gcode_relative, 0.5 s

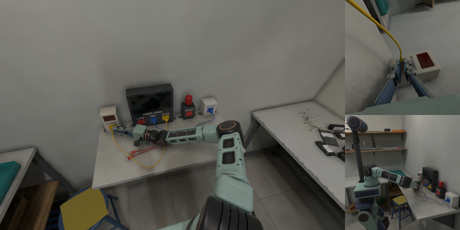R 633 287 50, 47 88 0, 0 0 100, 8. Base. Camera 1 115 682, 72 -18 -67, -24 -97 0

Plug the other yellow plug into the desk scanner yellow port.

G91 G1 X0.0 Y0.0 Z0.0 A0.0 B0.0 C0.0 S18.0
M100 (base) -0.3 -0.1 0.0
